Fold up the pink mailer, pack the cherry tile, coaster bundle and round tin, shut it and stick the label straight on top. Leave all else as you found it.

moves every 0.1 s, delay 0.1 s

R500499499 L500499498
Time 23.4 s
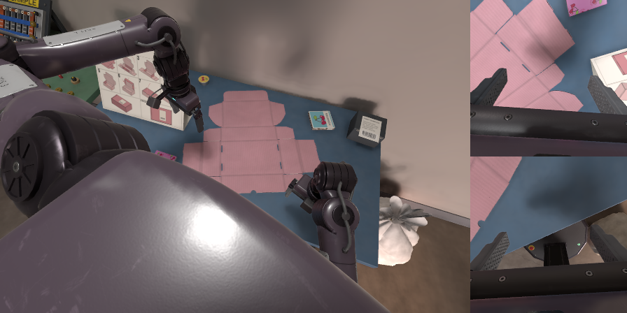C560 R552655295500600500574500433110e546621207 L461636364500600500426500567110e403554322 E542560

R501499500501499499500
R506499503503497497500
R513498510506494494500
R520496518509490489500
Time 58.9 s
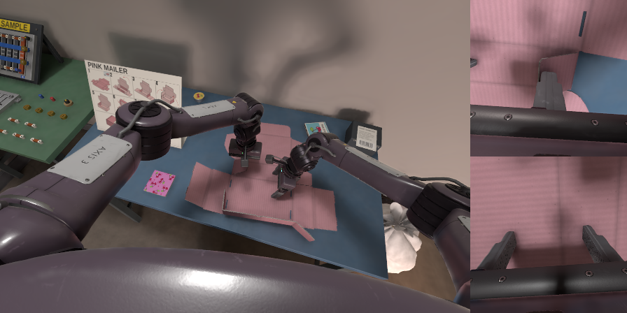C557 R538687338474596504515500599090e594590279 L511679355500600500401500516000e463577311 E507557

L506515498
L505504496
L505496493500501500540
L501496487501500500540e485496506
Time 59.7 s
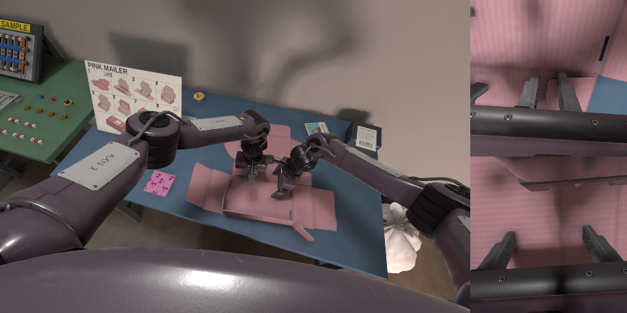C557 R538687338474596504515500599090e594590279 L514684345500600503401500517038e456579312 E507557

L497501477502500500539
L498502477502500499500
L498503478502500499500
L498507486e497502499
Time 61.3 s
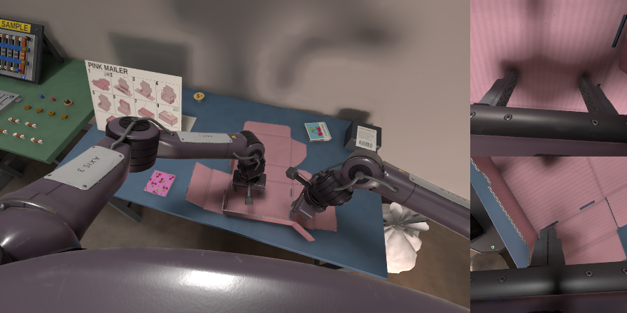C557 R548662303487598515561496579000e619581253 L512688333501600507401500517084e449582312 E507557

R499508459497518498500
R502518471496518500500
R505527483496518501500
R507533491496518502500
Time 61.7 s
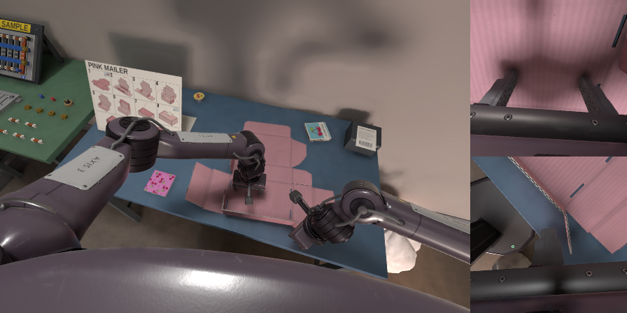C557 R548668288493599514581498559000e620583247 L512688333501600507401500517084e449582312 E507557

R507534495496517502500
R505521498497510502500e499502499
R502506500
R500500501
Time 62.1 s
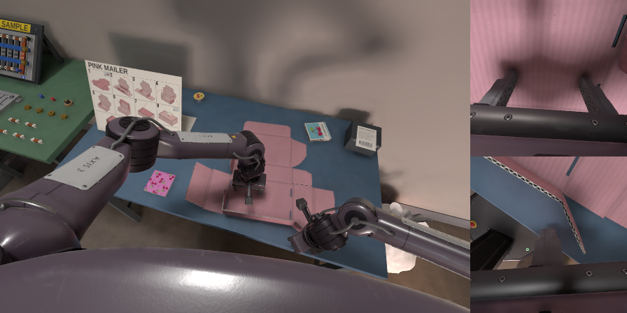C557 R551679286493599510591502542000e620584245 L512688333501600507401500517084e449582312 E507557

hold
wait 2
R499500501
R498500501
hold
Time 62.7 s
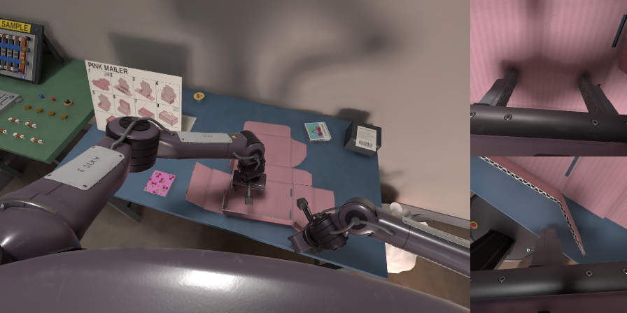C557 R550679286493599510591502542000e620585246 L512688333501600507401500517084e449582312 E507557

hold
hold
R515508504501507500500
R530515511503514501500
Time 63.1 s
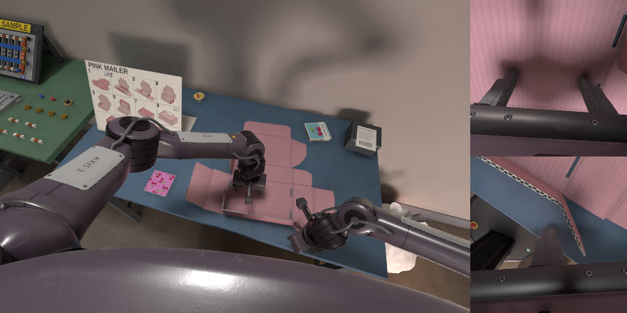C557 R555682287493599512594502535000e621584244 L512688333501600507401500517084e450582312 E507557

R531513521503516501500
R524507530501515502500
R513504535498515504500
R501501536496515506500
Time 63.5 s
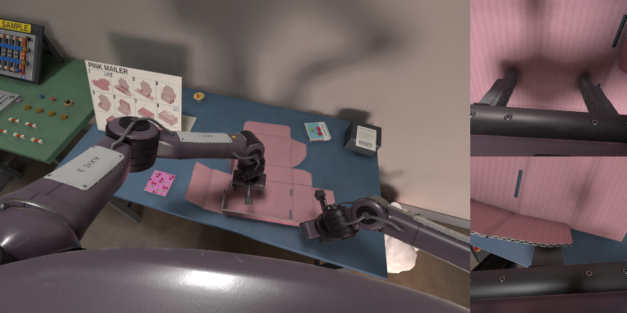C557 R564685299492599514599506515000e620583244 L512688333501600507401500517084e449582312 E507557

R487498533494515506500
R477496527493515505500
R471494518492514503500
R470494509492513502500e479513525
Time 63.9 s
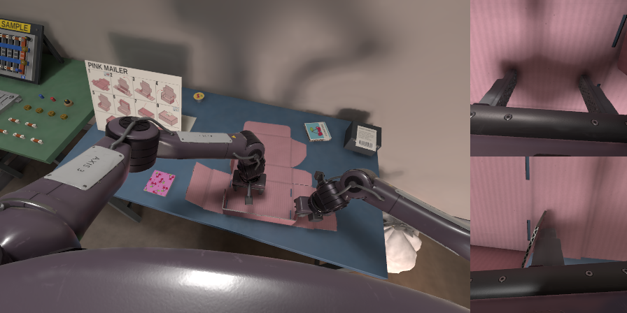C557 R555684310487599506599513491000e612591255 L512688333501600507401500517084e449582312 E507557

R471499502495508501500
R473503498
R476505493
R480504491
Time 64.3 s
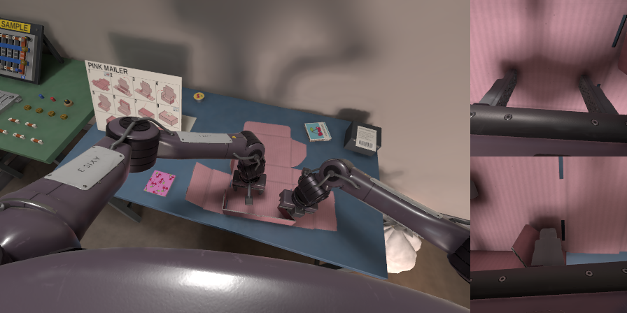C557 R544684310486599502598514484000e606595260 L512688333501600507401500517084e449582312 E507557

R483503490
R486502489
R493501493
R499501500
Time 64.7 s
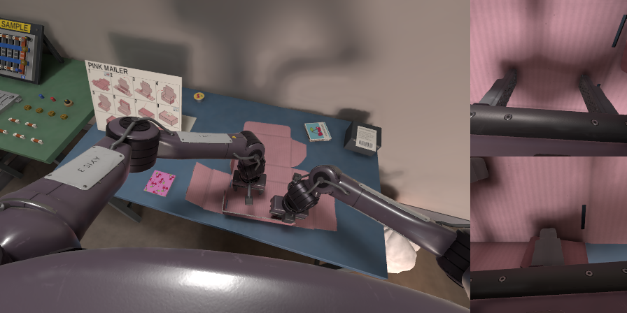C557 R538685306486599502598514484000e604597260 L512688333501600507401500517084e449582312 E507557

R510502519500500498500
R521503537499500496500
R530503541499500495500
R536501535499500494500
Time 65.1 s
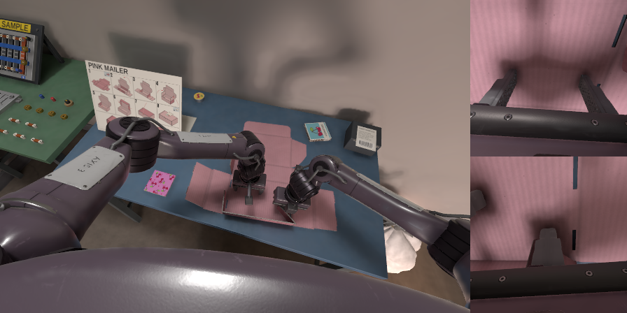C557 R549687320493600501598508484000e601596266 L512688332501600507401500517084e449582311 E507557

R543497516499500495500
R548494499500500497500e521485491
R551494490500500498500e527483484
R551494489
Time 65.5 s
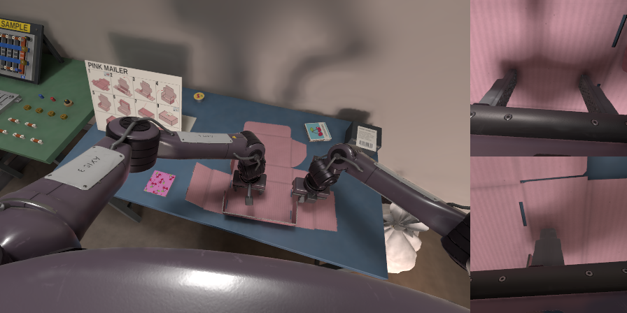C557 R567685321497600500599503484000e609590263 L512688332501600507401500517084e449582312 E507557

R550495489500500498500
R550495489
R549494489500500498500
R546494490
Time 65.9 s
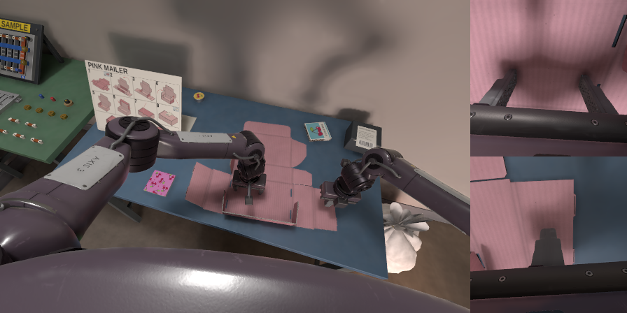C557 R592682315500600501599500484000e618583254 L512688333501600507401500517084e449582312 E507557

R527496493
R508499498
R500500500
hold
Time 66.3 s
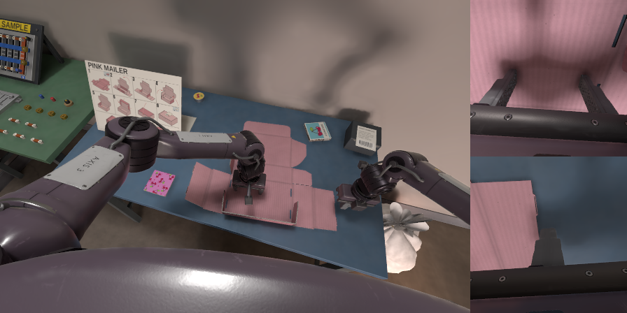C557 R597681314500600501599500484000e620580251 L512688333501600507401500517084e449582312 E507557

R499501500
R499507500
R498513500
R497515500
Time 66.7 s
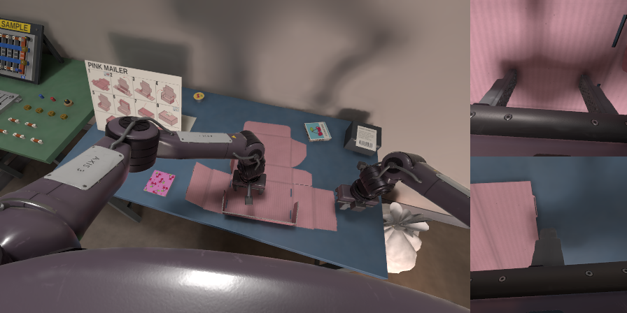C557 R596684314500600500599500484000e619582252 L512688333501600507401500517084e449582312 E507557

R496514500
R492509501
R488502501
R491496501500501503500
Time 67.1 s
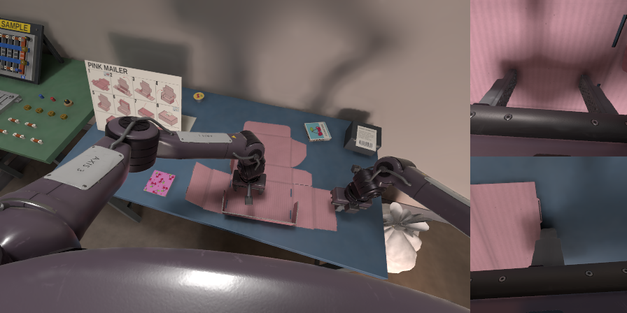C557 R594688315500600500599500483000e617584253 L512688333501600507401500516084e449582312 E507557

R491491501501500509500
R488483501502499512500 L500510498
R485477502502499514500
R479474503502500515500e508488493
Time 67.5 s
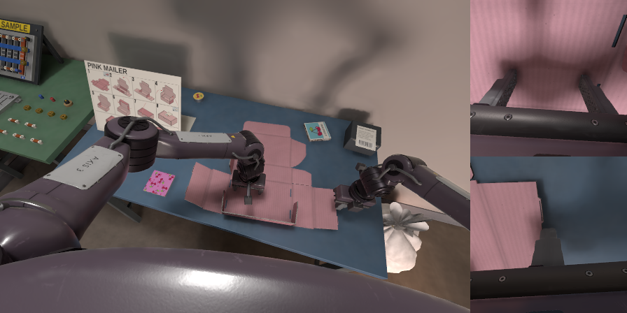C557 R592680315484599503597516483000e620581250 L512688333501600507401500517084e448582312 E507557

R477474503503500515540
R492482501503499514540
R510493498502500511540
R510500501501500506540
